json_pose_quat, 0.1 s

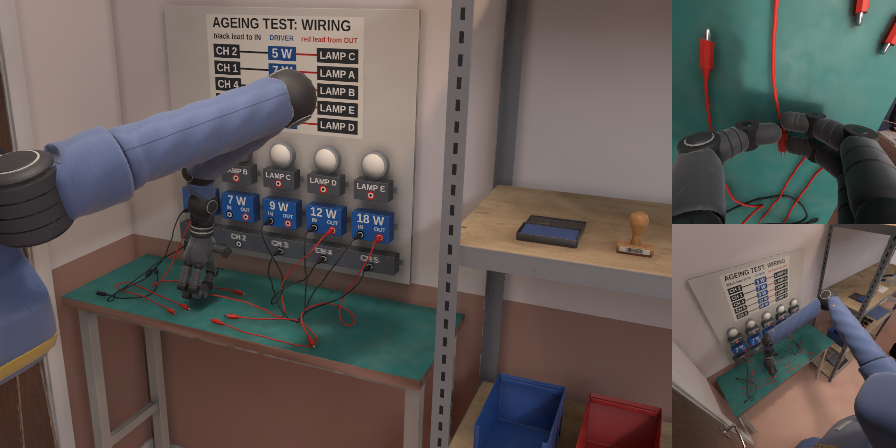R 733 -72 17, -3 8 -100, -100 -9 3, 1, tips 0 -15 158, 15 5 159, -15 12 160. Base. Camera -707 -1167 817, 86 41 -32, 43 -90 0
{"arm": {"position": [0.733, -0.072, 0.017], "rotation": [0.019, -0.736, 0.676, 0.041], "gripper": 0.001, "thumb": [0.000, -0.015, 0.158], "index": [0.015, 0.005, 0.159], "middle": [-0.015, 0.012, 0.160]}, "base": [0.000, 0.000, 0.000]}

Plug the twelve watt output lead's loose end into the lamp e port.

{"arm": {"position": [0.732, -0.072, 0.040], "gripper": 0.000, "thumb": [0.000, -0.006, 0.153], "index": [0.015, -0.001, 0.156], "middle": [-0.015, 0.005, 0.157]}}
